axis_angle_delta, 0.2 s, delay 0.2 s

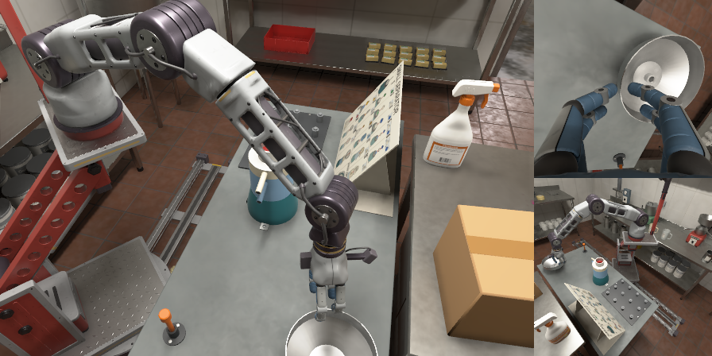R 437 -710 898, -10 -18 -98, -49 -85 20, 13, tips 18 -15 147, 18 15 147, -18 34 147, -18 -33 147. Base. Camera 153 -955 1625, 37 60 -71, 83 -55 -3

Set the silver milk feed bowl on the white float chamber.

position: 0.0 -0.2 -0.5; rotation: -0.80 0.48 0.36 0.5; gripper: 1.3; index: 0.0 0.0 0.0; middle: 0.0 0.0 0.0; ring: 0.0 0.0 0.0
base: 0.0 0.0 0.0
